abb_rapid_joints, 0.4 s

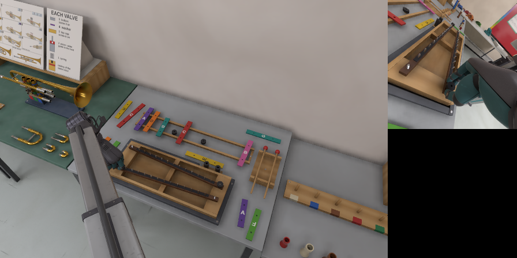R joints -71 77 328 -20 -110 148, 343 640 64, 1 -1 -100, 20 -98 1, 16, tips 15 31 122, 24 61 123, 6 62 123, -8 28 64, -17 31 56. Torso joints 701. Base. Camera 111 7 1000, 47 44 -76, 69 -73 1
MoveAbsJ [-71.1,77.3,328.2,-19.6,-109.8,148.2], vmax, fine, tool0;
g_MoveTo 16.2;
Set_thumb [14.8,30.5,121.8];
Set_index [23.8,61.0,122.6];
Set_middle [6.0,62.4,122.9];
Set_ring [-8.3,28.4,64.2];
Set_little [-17.2,31.3,56.3];
Set_torso [701.0];
Set_base [0.0,0.0,0.0];

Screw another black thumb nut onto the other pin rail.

MoveAbsJ [-73.1,77.5,295.5,-27.6,-102.0,131.4], vmax, fine, tool0;
g_MoveTo 17.9;
Set_thumb [14.9,29.2,121.7];
Set_index [23.8,62.0,122.6];
Set_middle [6.0,63.4,122.9];
Set_ring [-8.2,28.4,63.5];
Set_little [-16.2,30.5,57.0];
Set_base [0.0,-0.1,0.0];
